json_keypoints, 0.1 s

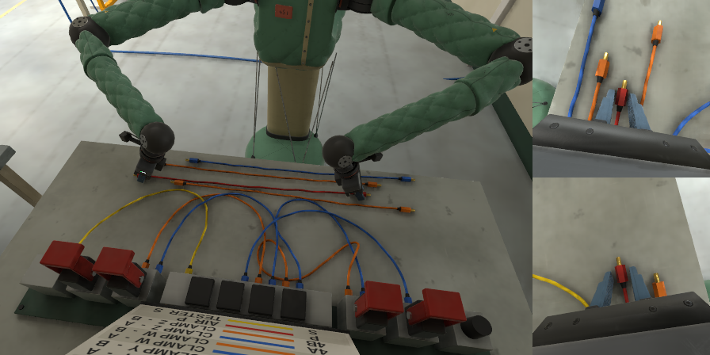R 762 -421 17, 2 -50 -87, -100 -5 0, 30. L 723 278 16, -3 50 -86, 100 6 0, 24. Base. Camera 1254 53 764, -59 -8 -81, -15 99 1
{"right": {"points": [759.6, -361.5, 121.1, 787.2, -420.2, 17.1, 737.4, -422.7, 17.2]}, "left": {"points": [725.7, 217.5, 119.6, 744.7, 278.9, 15.9, 700.6, 276.4, 15.7]}, "base": [0.0, 0.0, 0.000]}

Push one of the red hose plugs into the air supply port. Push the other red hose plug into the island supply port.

{"right": {"points": [759.7, -361.5, 121.1, 772.5, -421.0, 17.1, 752.6, -422.0, 17.2]}, "left": {"points": [725.8, 217.1, 119.6, 732.7, 277.9, 15.9, 712.8, 276.7, 15.9]}}
